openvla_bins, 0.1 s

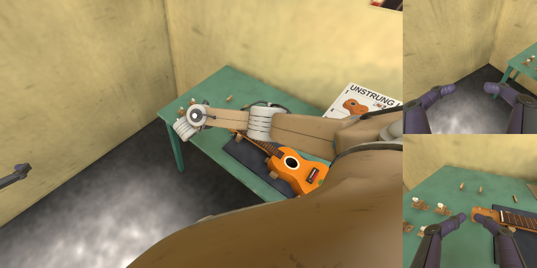R 61 -81 750, 48 -27 83, 84 40 -36, 14, tips 0 -15 146, 0 15 147. L -500 87 426, -20 -42 89, 97 -18 13, 47, tips 0 32 130, 0 -31 131. Base. Head -28 54. Camera 686, 0 -58 -81

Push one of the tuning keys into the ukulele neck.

128 128 128 128 128 128 27 128 128 128 128 128 128 128 128 127 128 128 128 96 128 128 128 128 128 128 143 134 130 128 128
